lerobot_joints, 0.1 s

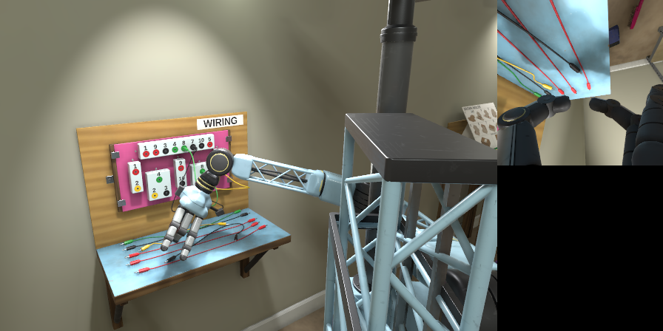R joints -93 94 104 92 -82 70 -105, -620 433 835, -53 -24 -81, 35 -94 4, 30, tips 0 -28 158, 30 122 159, 0 25 160, -30 124 157. Torso joints 335. Base. Camera -245 -458 1342, -14 95 -29, 99 14 -1
{"j1.pos": -93.5, "j2.pos": 93.6, "j3.pos": 103.8, "j4.pos": 92.5, "j5.pos": -81.5, "j6.pos": 69.6, "j7.pos": -105.3, "grip.pos": 19, "thumb_x.pos": 0.0, "thumb_y.pos": -27.7, "thumb_z.pos": 157.7, "index_x.pos": 30.3, "index_y.pos": 122.4, "index_z.pos": 159.1, "middle_x.pos": 0.0, "middle_y.pos": 25.3, "middle_z.pos": 160.0, "ring_x.pos": -30.3, "ring_y.pos": 124.4, "ring_z.pos": 157.0, "t1.pos": 334.5, "forward.pos": 0.0, "left.pos": 0.0, "turn_left.pos": 0.0}

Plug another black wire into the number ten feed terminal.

{"j1.pos": -95.2, "j2.pos": 94.0, "j3.pos": 103.5, "j4.pos": 89.1, "j5.pos": -81.7, "j6.pos": 70.8, "j7.pos": -111.9, "grip.pos": 20, "thumb_x.pos": 0.0, "thumb_y.pos": -27.8, "thumb_z.pos": 157.6, "index_x.pos": 30.3, "index_y.pos": 125.1, "index_z.pos": 156.5, "middle_x.pos": 0.0, "middle_y.pos": 25.4, "middle_z.pos": 159.9, "ring_x.pos": -30.3, "ring_y.pos": 124.2, "ring_z.pos": 157.5, "t1.pos": 334.9, "forward.pos": 0.0, "left.pos": 0.0, "turn_left.pos": 0.0}
